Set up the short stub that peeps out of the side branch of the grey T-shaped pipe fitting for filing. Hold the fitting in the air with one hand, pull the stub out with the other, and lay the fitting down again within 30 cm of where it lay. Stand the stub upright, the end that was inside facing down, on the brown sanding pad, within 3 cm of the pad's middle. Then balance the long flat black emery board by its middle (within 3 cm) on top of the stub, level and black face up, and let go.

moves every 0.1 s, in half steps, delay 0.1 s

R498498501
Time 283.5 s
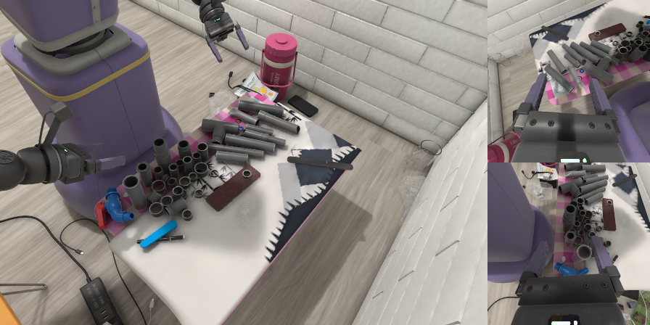C553 R441627350559551562579479442068e369572337 L502620432549550429413525458068e428572470

R498504501 L498504501
R498514501e502524511 L498514501e502512499
R501520502e501534513 L498520501e502520499
R501512502e502526511 L501512502e502516499
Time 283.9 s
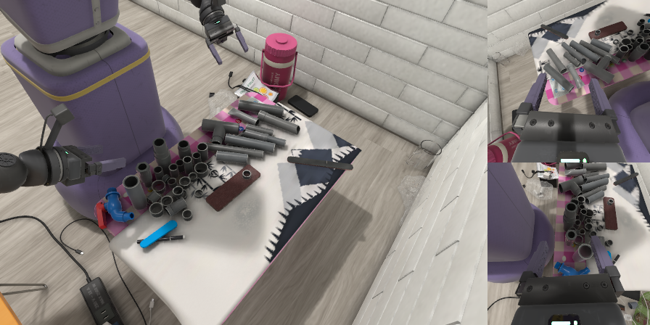C553 R441629350559551562579480442068e369574338 L502622432549550429413525458068e428573470

R500502500e501512509
hold
hold
hold
L497502495501504497500
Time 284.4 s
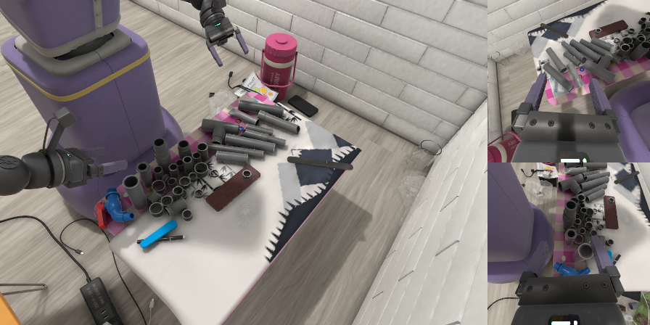C553 R441630350559551562579480442068e369577340 L502623432549550429413525458068e428575469

L494506483506514491500
L487510468516530483500
L480514451521546473500
L472520440526560463500
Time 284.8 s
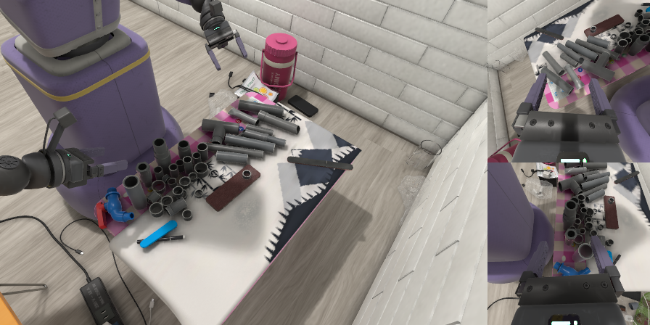C553 R441630350559551562579480442068e369577340 L500625428544551426411534470068e430576469

L465522432532574452500
L458524427533588442500e537520499
L449528428533600431500e541522494
L446530435532612422500e546520495
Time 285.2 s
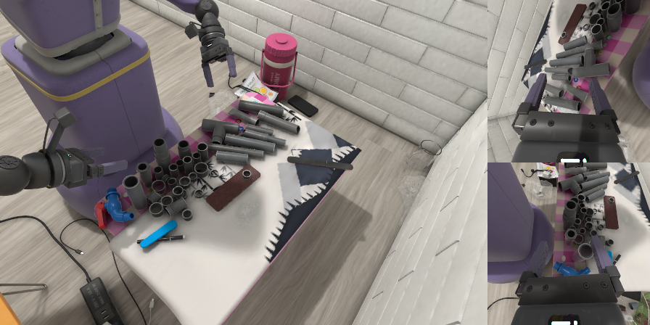C553 R441630350559551562579480442068e369577340 L493630412520557421429564528068e436579469

L446530446529622414500e552520496
L447530460526632409500e553518495
L454530474524638405500e555514494
L465530489520642406500e557510493
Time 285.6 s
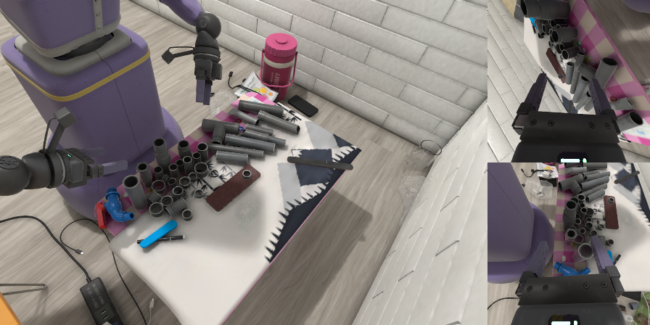C553 R441630350559551562579480442068e369577340 L481637400492572431528568568068e446584468

L478528499519642409500e557508493
L492524510519640413500e554506493
L505518516519638420500e550502493
L515512517521630426500e547500492
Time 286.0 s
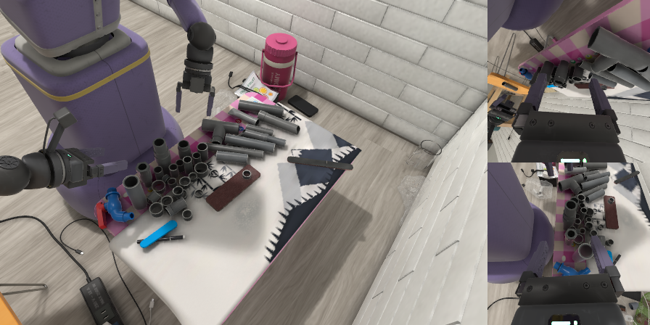C553 R441630350559551562579480442068e369577340 L476643399488590458599510493068e458585467

L523506519522620433500e542498493
L527502517523608441500e536496494
L527498514524594450500e532496495
L526494512523580458500e527496495
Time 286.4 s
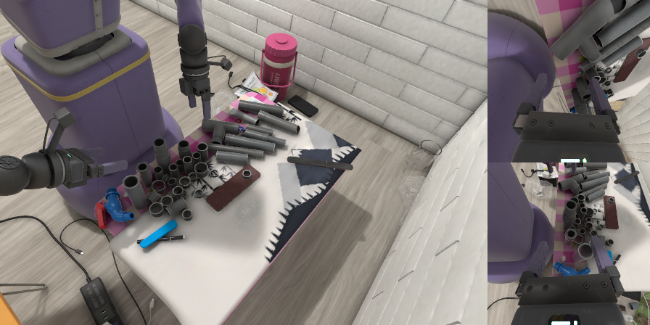C553 R441630350559551562579480442068e369577340 L481645402508597477547476415068e467584466

L522492510520564464500e521496496
L519492507515546474500e515496498
L512494504509530485500
L504498502505514492500
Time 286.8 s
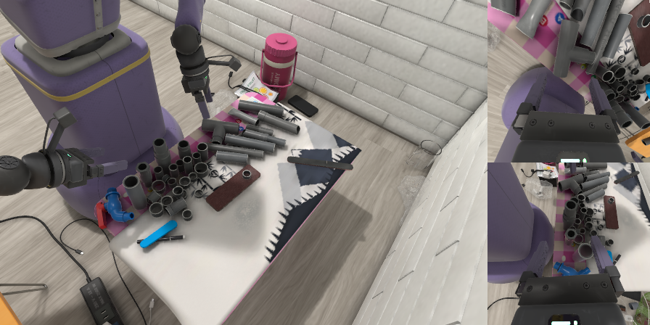C553 R441630350559551562579480442068e369577340 L486644405525596484493486401068e472583466

L499500503501504497500
hold
L500498500
hold
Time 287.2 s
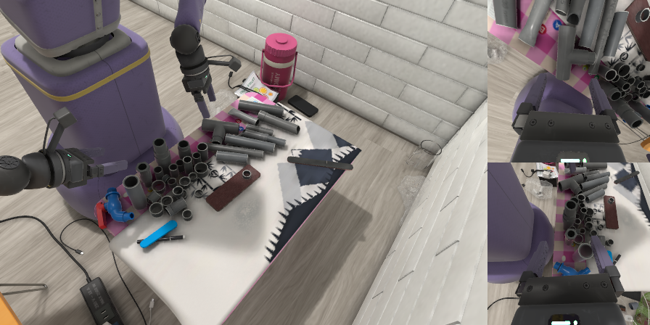C553 R441630350559551562579480442068e369577340 L487644405527595484486488402068e473583466

R505496504503500501500 L500508500500500500492
R521494511509500506500 L498528501
R537490517515502512496 L499546503500498500484
R547486523522502517500 L499556503
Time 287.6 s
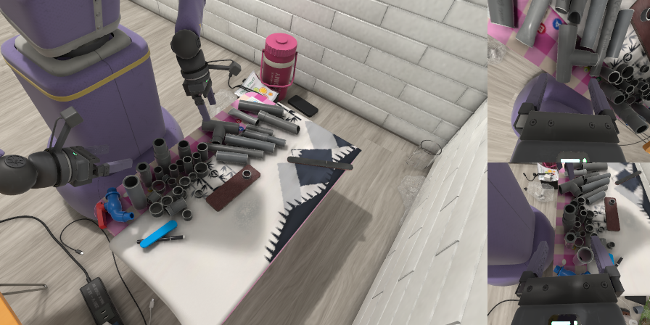C553 R445629352557550565579485441068e370578339 L487648405527595485486488402058e472583465

R553486526525502518493 L498554501
R556486527526502519500 L500542500
R559484527526502519500 L498530501
R559482527525502518500 L498522501
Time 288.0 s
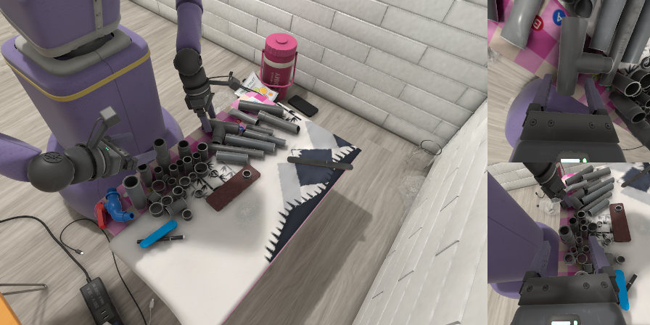C553 R457626357551545573579508439061e381584337 L487659405527595485487488402052e470587461

R546486521520502514500 L498516501
R521492511510502508500
R504496502501502502497
hold
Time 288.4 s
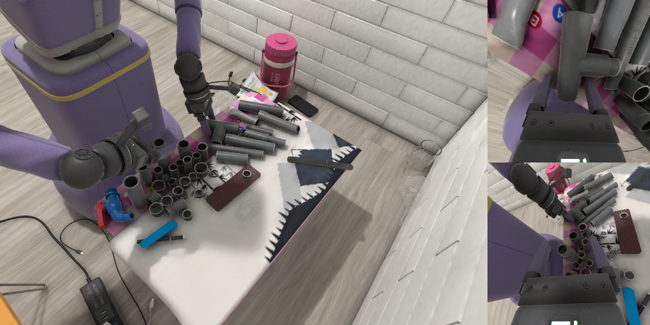C553 R465624361548541578577523440061e390587337 L487662405527595485487488402052e469588460

L501498502500500500460
R498500501 L501498502500500500460
L500500500500500500460
L500500500500500500460
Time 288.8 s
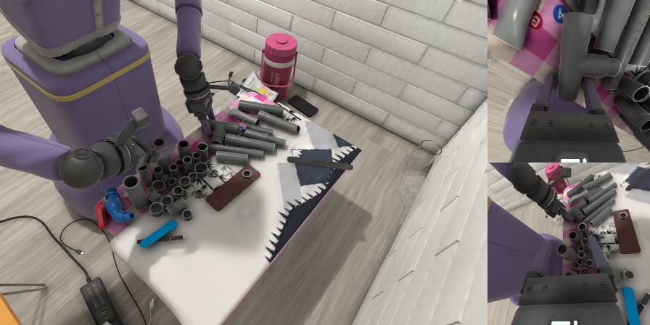C553 R465624361549541577577522440058e390587337 L487662405527595485487488402040e469588460

L498498501500500500466
hold
hold
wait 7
R523492511512500509497 L498474501
